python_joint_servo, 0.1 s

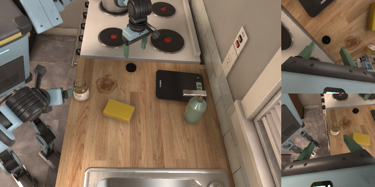R joints 111 14 -80 104 -60 64 -55, 318 120 171, -44 57 -70, 67 73 17, 97. L joints 56 109 -32 119 105 -85 12, 322 508 133, 0 0 -100, -10 -99 0, 83. Torso joints 443. Camera 831 -98 865, -36 49 -79, 72 69 10
right.servo_j([1.931, 0.236, -1.397, 1.819, -1.055, 1.109, -0.966])
right.gripper.move(0.097)
left.servo_j([0.979, 1.907, -0.567, 2.072, 1.835, -1.479, 0.203])
left.gripper.move(0.083)
torso.move(0.443)

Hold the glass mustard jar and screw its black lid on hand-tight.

right.servo_j([1.748, 0.279, -1.427, 1.826, -1.067, 0.905, -0.979])
left.servo_j([0.982, 1.933, -0.714, 2.106, 1.785, -1.345, 0.172])
left.gripper.move(0.080)
